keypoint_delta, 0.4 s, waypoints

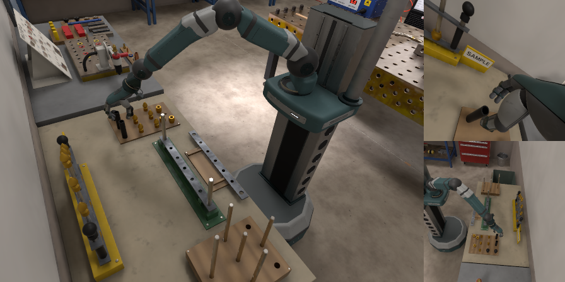R -339 713 876, 0 100 0, -100 0 -7, 43, tips 15 18 125, 24 75 125, 6 75 125. Base. Camera 837, 4 69 72, 100 -5 0

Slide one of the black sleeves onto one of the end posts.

R500510500491500502510500501t500505500i500496500m500495500
